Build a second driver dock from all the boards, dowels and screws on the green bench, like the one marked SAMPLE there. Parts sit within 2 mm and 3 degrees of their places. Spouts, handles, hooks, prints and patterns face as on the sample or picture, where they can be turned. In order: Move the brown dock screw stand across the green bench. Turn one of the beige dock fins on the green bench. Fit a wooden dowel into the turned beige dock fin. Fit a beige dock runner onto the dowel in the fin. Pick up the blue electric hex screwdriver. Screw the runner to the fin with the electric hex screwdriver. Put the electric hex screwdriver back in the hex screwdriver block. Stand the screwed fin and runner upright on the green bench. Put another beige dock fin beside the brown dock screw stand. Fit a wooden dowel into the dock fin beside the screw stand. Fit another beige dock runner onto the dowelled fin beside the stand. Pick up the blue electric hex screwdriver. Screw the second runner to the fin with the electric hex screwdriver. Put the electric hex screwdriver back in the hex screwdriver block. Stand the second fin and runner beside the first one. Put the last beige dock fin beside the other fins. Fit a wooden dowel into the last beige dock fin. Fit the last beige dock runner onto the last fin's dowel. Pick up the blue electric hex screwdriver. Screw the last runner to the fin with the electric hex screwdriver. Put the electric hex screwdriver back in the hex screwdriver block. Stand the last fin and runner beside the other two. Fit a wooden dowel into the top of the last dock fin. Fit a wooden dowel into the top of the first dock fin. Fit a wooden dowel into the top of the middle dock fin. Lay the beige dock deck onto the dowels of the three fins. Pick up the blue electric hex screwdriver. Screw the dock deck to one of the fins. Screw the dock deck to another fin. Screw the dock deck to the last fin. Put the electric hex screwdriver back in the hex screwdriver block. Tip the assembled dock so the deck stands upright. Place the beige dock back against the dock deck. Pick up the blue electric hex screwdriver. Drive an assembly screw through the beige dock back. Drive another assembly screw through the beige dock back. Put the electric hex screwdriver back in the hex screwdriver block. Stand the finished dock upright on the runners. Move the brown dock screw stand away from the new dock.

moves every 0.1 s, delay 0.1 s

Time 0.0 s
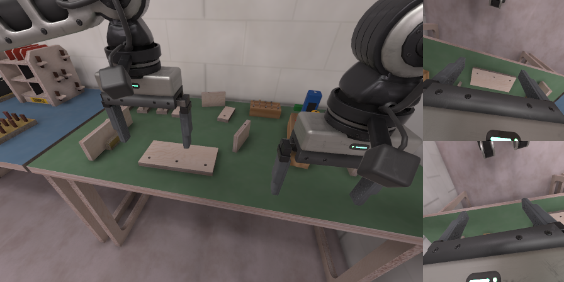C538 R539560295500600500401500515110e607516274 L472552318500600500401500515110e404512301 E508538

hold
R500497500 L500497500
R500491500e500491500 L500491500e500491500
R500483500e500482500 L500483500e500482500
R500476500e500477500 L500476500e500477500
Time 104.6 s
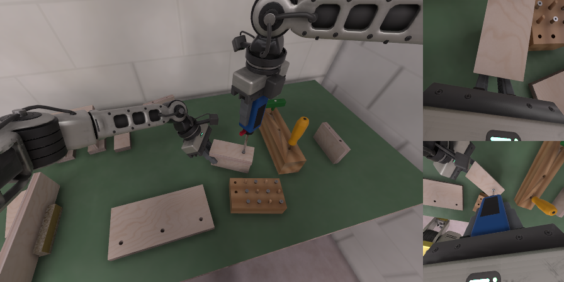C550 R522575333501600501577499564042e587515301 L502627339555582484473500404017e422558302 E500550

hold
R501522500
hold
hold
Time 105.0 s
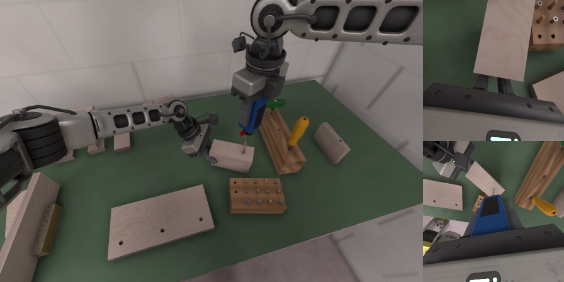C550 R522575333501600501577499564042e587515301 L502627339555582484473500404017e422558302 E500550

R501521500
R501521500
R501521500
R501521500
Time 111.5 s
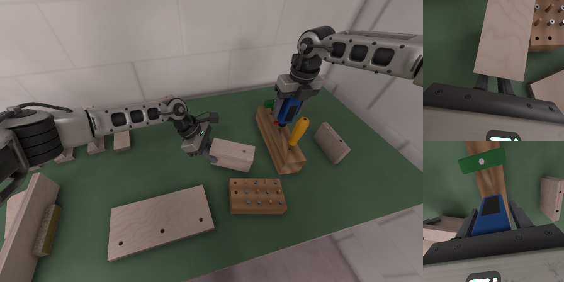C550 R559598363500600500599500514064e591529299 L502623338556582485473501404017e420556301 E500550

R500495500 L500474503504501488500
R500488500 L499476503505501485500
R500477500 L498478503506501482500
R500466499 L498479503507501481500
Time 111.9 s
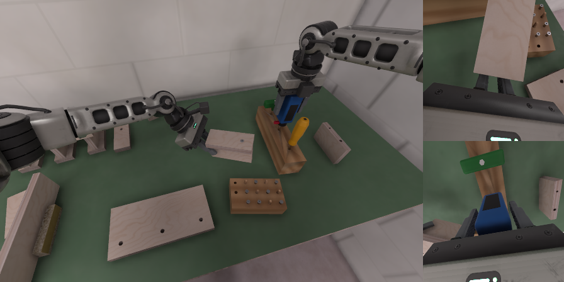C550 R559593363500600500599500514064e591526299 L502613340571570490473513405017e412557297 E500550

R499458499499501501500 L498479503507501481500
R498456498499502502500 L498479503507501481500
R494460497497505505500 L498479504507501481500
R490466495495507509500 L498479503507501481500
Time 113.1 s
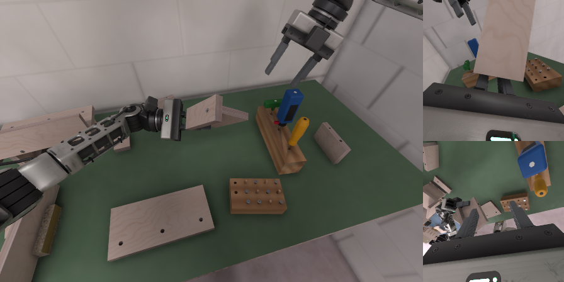C550 R538561352455588487588541476064e596519296 L498585343600496496499556417017e409576282 E500550

R472492487492512515500 L496478502506501482500
R472493487493511515500 L495478502506501482500
R471493487493511515500 L494478502507501481500
R472494488493511515500 L494478502507501481500
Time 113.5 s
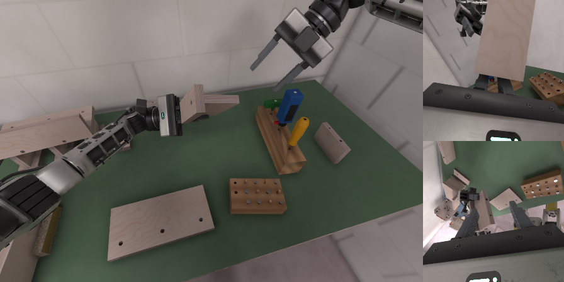C550 R526558347435575488571555457064e600523293 L495576344595470493514563423017e416580282 E500550

R472495488493511514500 L495479501506501482500
R473495488493511514500 L495481501506501484500
R472494487493511515500 L496486501504501488500
R473495488493511515500 L497490501503501492500
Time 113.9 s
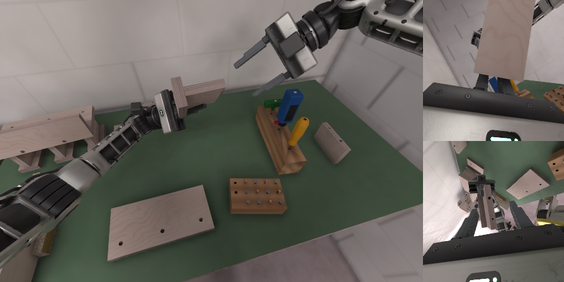C550 R514556342419559493550562440064e604528290 L493569345586450488527564428017e424582284 E500550

R476496490494510513500 L499494500
R480496491495508511500 L500498500500500499500
R485497493496506508500 L500500500
R491499496497504505500
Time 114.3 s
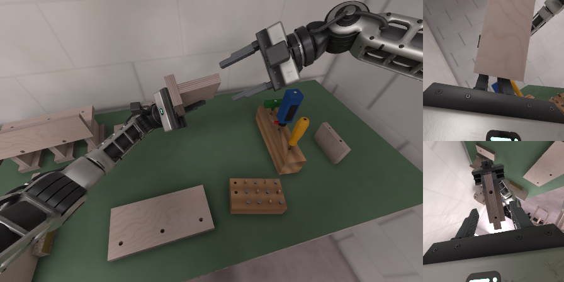C550 R505554338410544500532564430064e606532288 L493567345584447487529564429017e425582285 E500550

R496500499499502503500
hold
hold
hold
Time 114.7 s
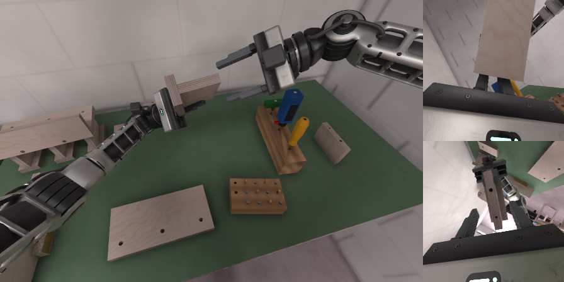C550 R504554338409542501529564429064e606533288 L493567345584447487529564429017e425582285 E500550

R497502499500500500478
R492504500
R485508500
R480510500500500499500
R478511500
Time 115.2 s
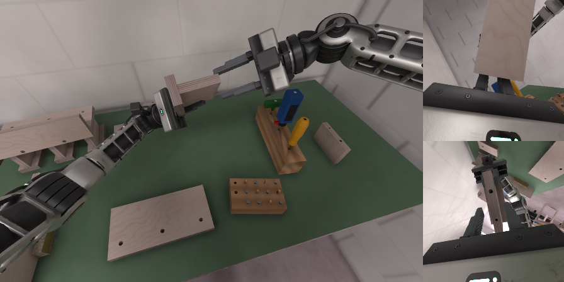C550 R500556338409542501529564429042e603534290 L493567345584447487529564429017e425582285 E500550

R481508501
R488506500
R494504500
R497502500
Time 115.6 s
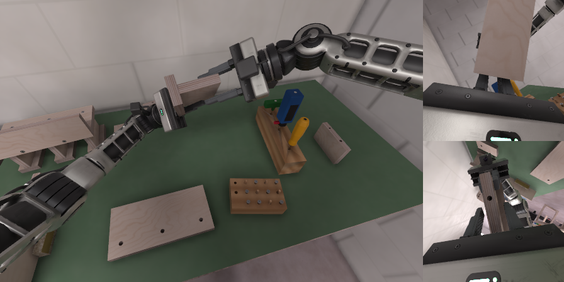C550 R493560338410543501529564429042e600535293 L493567345584447487529564429017e425582285 E500550

hold
hold
hold
R500499500500500500460
R500499500500500500460
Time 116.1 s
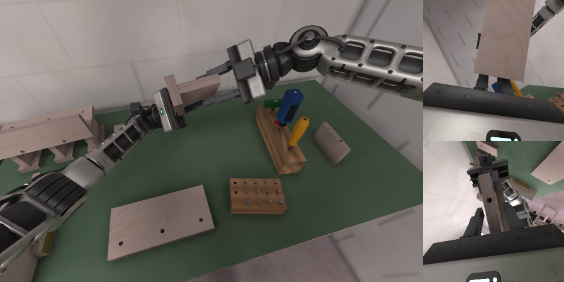C550 R492560338410543501529564429042e599535294 L493567345584447487529564429017e425582285 E500550

R500500500500500500470
hold
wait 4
L500500500500500500525
hold
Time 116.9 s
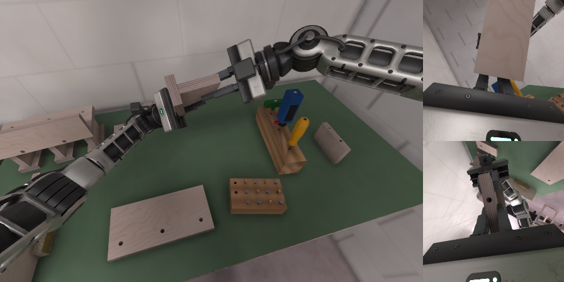C550 R492560338410543501529564429017e599535294 L493567345584447487529564429017e425582285 E500550

R500499500
hold
hold
hold
L498501500
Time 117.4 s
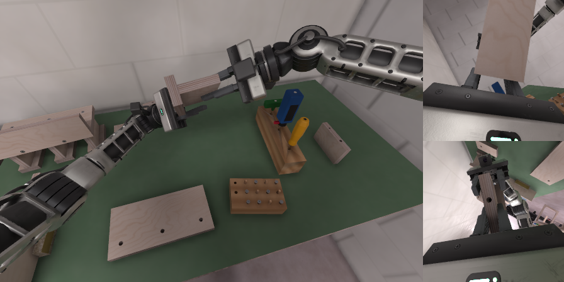C550 R492560338410543501530564429017e599535294 L493567345584447487529564429042e425582285 E500550

L495503500
L488508502
L479513503
L473516504499499501500
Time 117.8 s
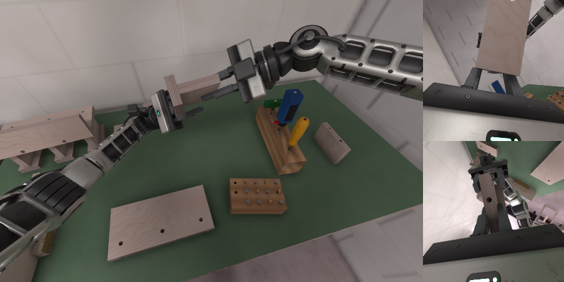C550 R492560338410543501530564429017e599535294 L488570346584447487529564429042e424581285 E500550

L471517505497498502500
L472514505495496503500
L475509505491494505500
L479506504488492507500
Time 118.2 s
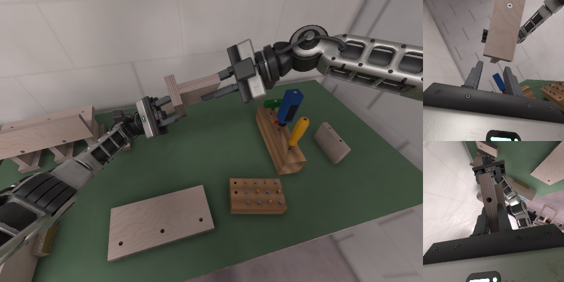C550 R492560338410543501530564429017e599535293 L476576348587451496530560426042e418581282 E500550

L481504504487491508500
L482502504486490508500
L481502504485490508500e465494475
L481503503485490508500
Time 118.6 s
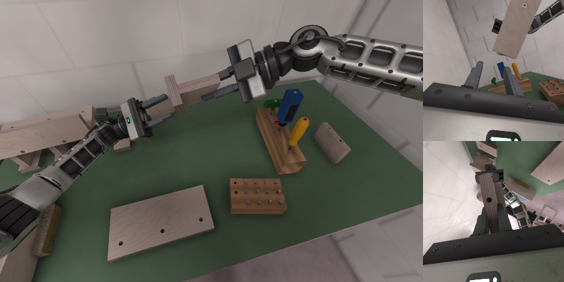C550 R492560338410543501530564429017e599535294 L468578349591463517535548419042e404581271 E500550

L481503503485490508500
L482503503485490509500
L481503504485490509500
R501499499 L480504504486490508500
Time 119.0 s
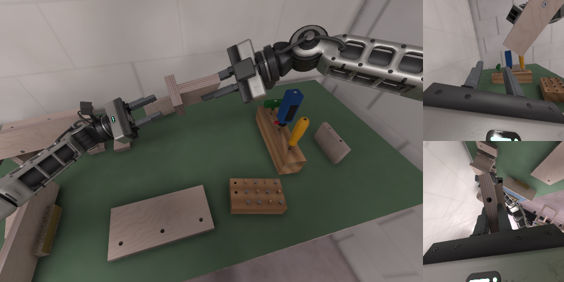C550 R492560338410543501530564429017e599535294 L460579351591481537542534416042e391575262 E500550

R503498500 L480504503486490508500
R504500500502499499500 L480504502485490509500
R502504500504497496500 L480504502485490509500
R498512499507495492500 L481503502486491508500
